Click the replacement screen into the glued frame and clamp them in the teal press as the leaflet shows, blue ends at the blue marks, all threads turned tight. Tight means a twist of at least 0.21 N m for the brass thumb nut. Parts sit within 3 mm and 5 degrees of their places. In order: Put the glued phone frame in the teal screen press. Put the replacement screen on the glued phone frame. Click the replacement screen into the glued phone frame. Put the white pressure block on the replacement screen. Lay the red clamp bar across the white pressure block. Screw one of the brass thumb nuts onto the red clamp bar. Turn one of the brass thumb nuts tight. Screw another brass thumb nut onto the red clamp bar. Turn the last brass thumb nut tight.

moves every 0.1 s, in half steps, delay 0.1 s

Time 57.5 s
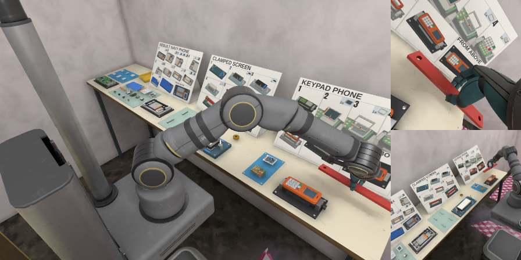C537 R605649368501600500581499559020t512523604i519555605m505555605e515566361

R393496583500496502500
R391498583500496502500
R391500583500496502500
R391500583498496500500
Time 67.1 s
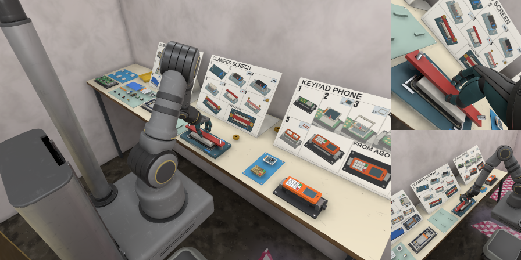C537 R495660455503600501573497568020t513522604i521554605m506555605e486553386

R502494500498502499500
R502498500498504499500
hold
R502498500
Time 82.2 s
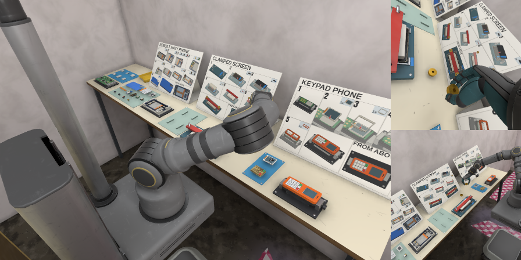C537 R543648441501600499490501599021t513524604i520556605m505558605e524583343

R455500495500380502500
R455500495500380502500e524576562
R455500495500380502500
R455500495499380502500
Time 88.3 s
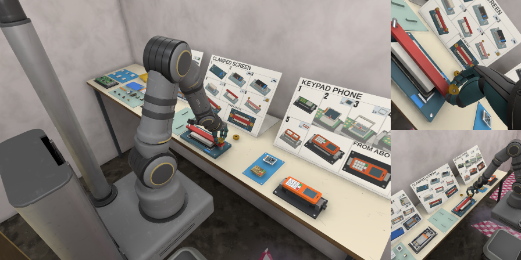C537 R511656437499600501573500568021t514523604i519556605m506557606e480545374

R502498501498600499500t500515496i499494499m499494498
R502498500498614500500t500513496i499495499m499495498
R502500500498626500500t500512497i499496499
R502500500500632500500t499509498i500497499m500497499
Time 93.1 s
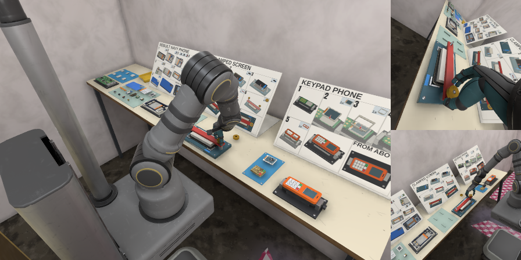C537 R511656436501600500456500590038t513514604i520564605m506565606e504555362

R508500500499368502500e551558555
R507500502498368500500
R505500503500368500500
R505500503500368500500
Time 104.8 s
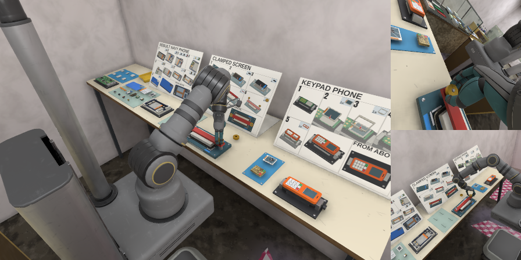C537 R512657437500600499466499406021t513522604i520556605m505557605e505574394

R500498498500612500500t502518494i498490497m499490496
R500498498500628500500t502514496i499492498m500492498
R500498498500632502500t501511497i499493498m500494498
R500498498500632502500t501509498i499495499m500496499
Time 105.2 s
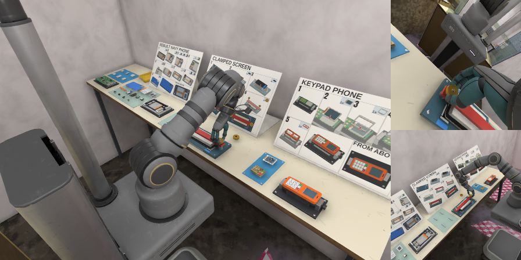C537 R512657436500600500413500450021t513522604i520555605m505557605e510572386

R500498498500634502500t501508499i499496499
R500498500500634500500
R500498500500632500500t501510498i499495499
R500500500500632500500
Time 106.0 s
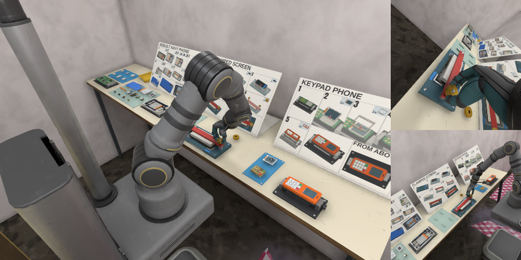C537 R511657437500600500463500593023t512520604i520555605m505556605e500552364

R500502500500632500500t502508498e526512440
R501502498498632500500t502510498
R504498501500632500500t502512497i499495499m500495498e542532502
R505498503500634498500t502515496i499492498m500491497
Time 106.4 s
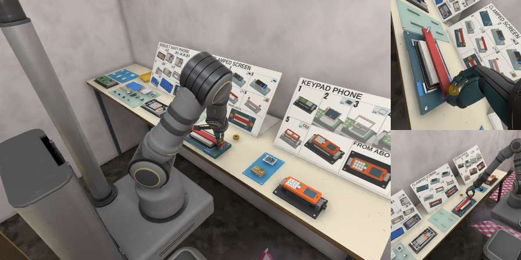C537 R511657437499600499546501589022t513522604i520556605m505558605e504555358

R503498503500634498500i499491497e516526579
R502498501500634498500t501516496i499491498
R504498499500632498500t500515496i499493498m499492498
R502498500500632498500t500514496m499493498e509548593
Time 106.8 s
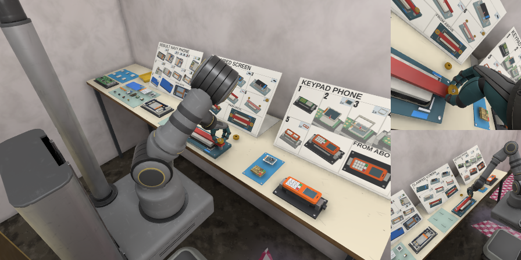C537 R512657437499600500597501523021t513522604i521554605m506557605e506560373

R502498500498632499500t500511497i499495499m499495499
R502500500498634500500t500509498i499497499m500496499
R501500498498634500500t500507498m500497499
R501500498500632500500t501505499i499498500
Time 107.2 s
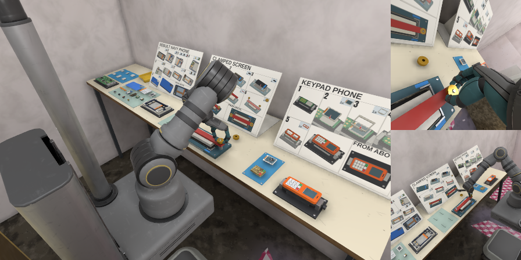C537 R512657437499600500581501441022t512522604i520555605m505557605e508570387

R501500498500632500500t501504499m500497499e512552532
R501500498500632500500t501506499m500496499
R500500498498632500500t500505499
R500500498498632500500m500497499
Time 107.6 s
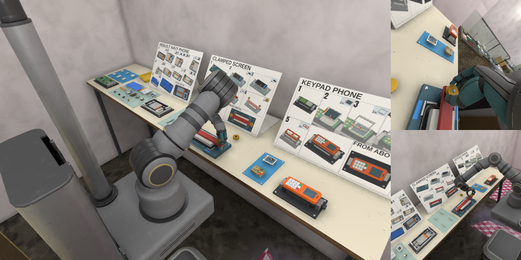C537 R512657437500600500509500400022t513521604i520555606m505557605e510578391

R500500498500628500500t500504499
R500500500500608500500t500503499i500498499m500498499
R500500500500582500500e527510466
R500498500500546500500
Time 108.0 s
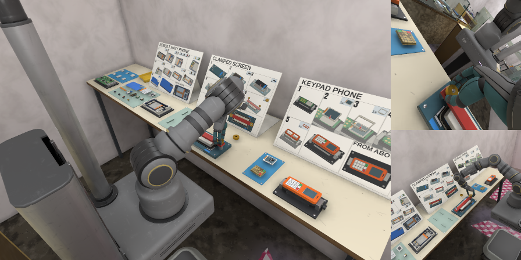C537 R512657436500600500438500422023t513521604i520555605m506558605e515581387

R500498500500520502500t500507499i499496499m499495499
Rt501512497i499494498m499493498
Rt501513497
Rt501514497i499493499m500493498
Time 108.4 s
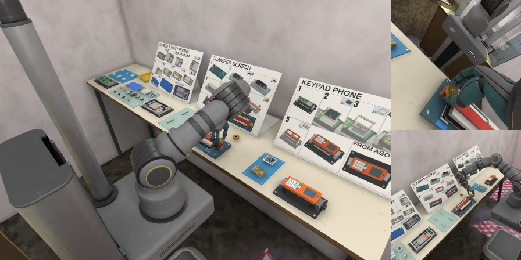C537 R512657436499600499427499432021t513522604i521555605m505557605e516582385

Rt501510497i499495499m500494498
Rt500503499i499498499m500498499
Rt500499500i500501500m500501500
Rt500499500i500501500
R500500500502496500500t500498500i500502500m500502500
R500500500500476500500t500497500i500502500m500502500
R502500500500450500500t500494500i500507500m500506500
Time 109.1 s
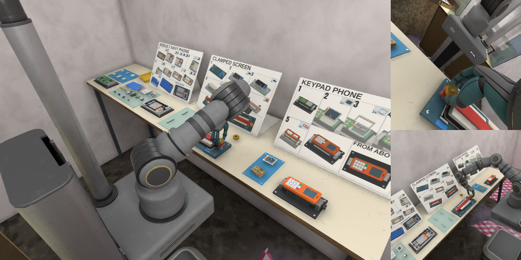C537 R512657437499600500428500431026t513520604i521557605m505559605e516582386

R500500500500416498500m500505500
R500498500502388500500i499505500
R500498500500372500500
R500498502500368500500
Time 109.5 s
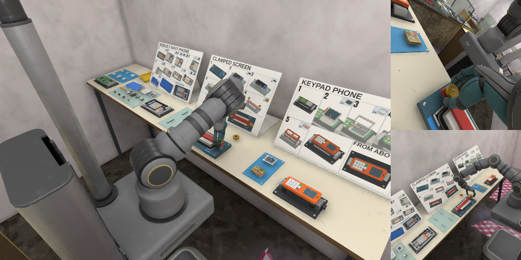C537 R512657437499600500476500403037t513515604i520564605m505564605e512580391

R500498500500368498500
R500498500501368498500e488456478
R500498500500368500500
R500498500500368500500
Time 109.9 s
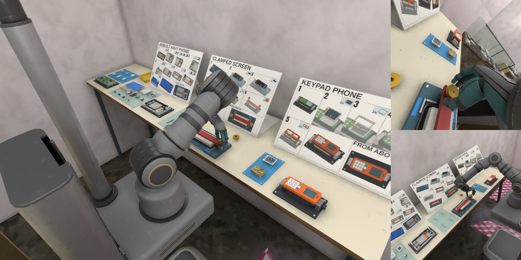C537 R512657437500600500557500418037t513514604i520564605m505565605e509573388

R500498498500368500500e497448439
R500498498500368500500
R500500498500368500500
R500500498500368500500e497454406
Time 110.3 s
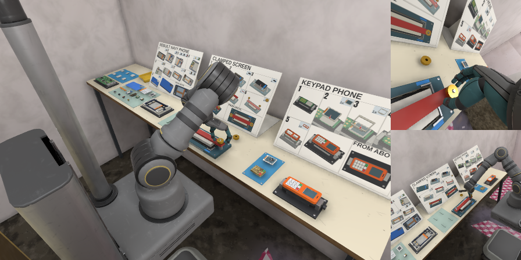C537 R512657437500600500599500489037t513514604i520564605m505565605e508563376

R500500498500368502500
R500498498500368502500e499474397
R501498498502368501500
R501500496502370501500
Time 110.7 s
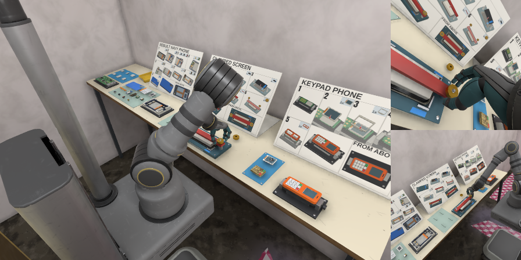C537 R511657437500600499573501568037t513514604i520564605m505565605e507557358

R501502496500384502500
R504500501502398501500
R506494507505404503500e444468566
R508492506505394503500e480494561
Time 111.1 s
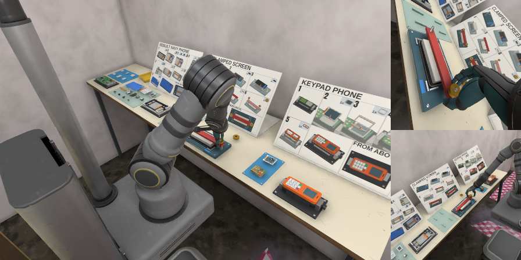C537 R511658436501600499508501600037t513514604i520564605m505565605e498551362

R506496499500380502500e519522549
R505500495498372500500
R503500497498368500500
R504500499498368500500
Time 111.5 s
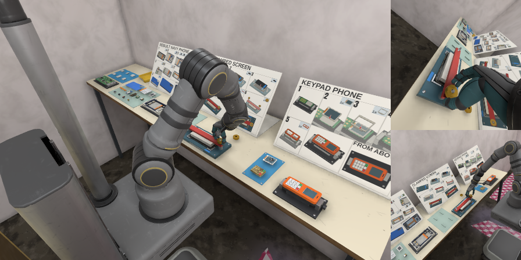C537 R511657436500600501436499577037t513514604i520564605m505565605e504557370

R504500501498368500500
R502500501500368500500
R501500504500368500500
R501500504500368500500
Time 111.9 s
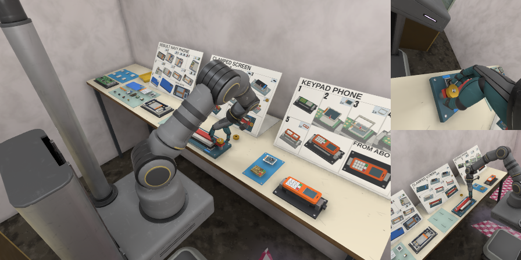C537 R512657436500600500400500503037t513514604i520564605m505565605e510568382

R501500504500368500500
R499500504500368500500
R499500504500374500500
R497500505500396500500
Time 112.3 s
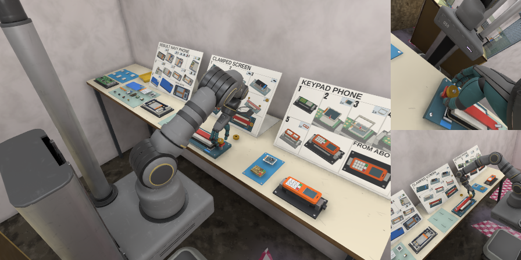C537 R513657436500600500432500427037t513514604i520564605m505565605e507574392

R497498505500422500500
R497500503500456500500
R499500502
hold
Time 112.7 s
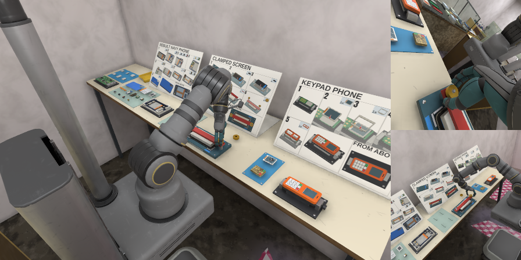C537 R512657436500600500471500404037t513514604i520564605m505565605e504574395

hold
hold
Rt500503500i500496500m500497500
R500498498500498500500t500505500i500495500m500495500
Ri500495500m500495500
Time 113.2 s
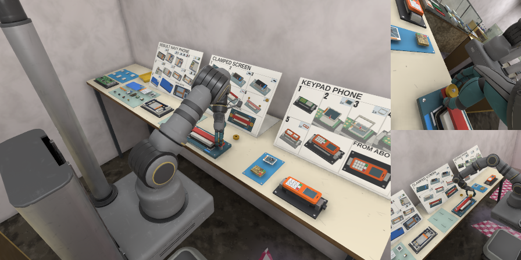C537 R512657437500600500472500404032t513517604i520561605m505562605e504574395

R500498500500496500500t499504500i500495500m500495500
R500500500500500500500t499503500m500496500
R500500500500506500500t500503500m500499500
R500500500500526500500t500505499i500496499m500497499
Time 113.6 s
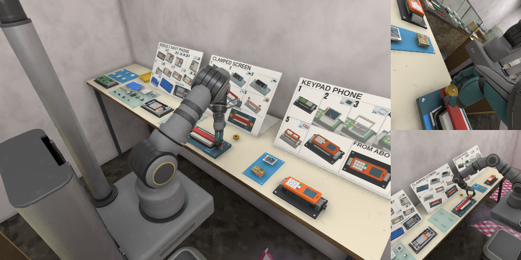C537 R512657437500600499472499404025t513520604i520558606m505558606e504573395

R502500500500550500500t502518495i499490497m500491496
R501500498502584500500t503528489i498484495m499485494
R501500498502612500500t503523492i498487496m499488496
R501500496500628502500t504523492i498486496
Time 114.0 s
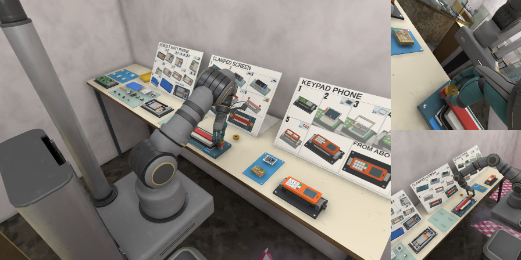C537 R512657437501600500431501427021t511523604i521556605m504556604e507574392

R500498498500634502500t504522493i498487497
R500498498500634502500t504517495i498490498m501492498
R500500498500634500500t504513497i498493498m501495499
R500500498500634502500t503509498i498495498m501497499
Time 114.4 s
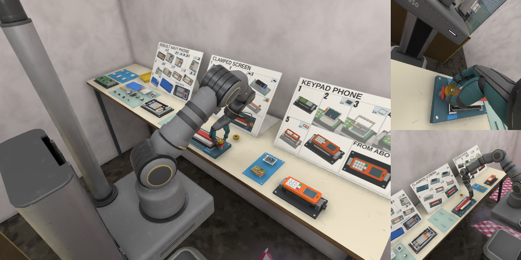C537 R512657437500600500400500503021t512522604i521556606m505555605e510567380

R500500498500634502500t503507499i499496499m500498499
R500500498500634502500t502505499i499497499m500500499
R498500499500634500500t502504499i499498500e449438451
R498500499500634500500t502503499m500501500
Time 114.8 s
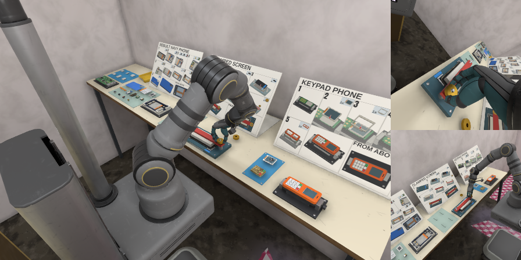C537 R512657437500600500437500578023t512520604i520556605m505556605e504556369

R498500499500632500500t503506499m500499500
R500502498500624500500t503511498i500497499m500497499
R497504495496614501500t504516496i499495498m500494498e532518432
R497502495496612501500e557540440
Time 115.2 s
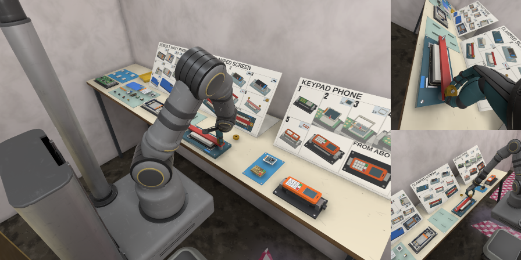C537 R512657437500600500512500599022t512520604i520555605m505555604e500552360

R498498499500620500500t504514497i499494499
R499498502501628498500t504515496i499491498m499492498
R499500502501632498500t504517495i499489497m499491497e519524574
R499500502500634498500t504516496i499491498m500492498
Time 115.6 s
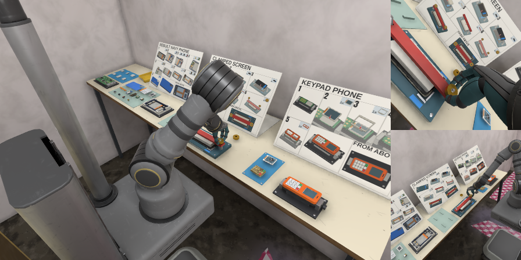C537 R512657437499600500579501561021t512521604i520556605m505555605e507558362

R499500502500634498500t504513497i499493498m500494498
R499500502500634498500t503511498i499494499m500496499e505544600
R499500502498632500500t503509498i499496499m500497499
R499500502498632500500t503507498i500497499m500498499
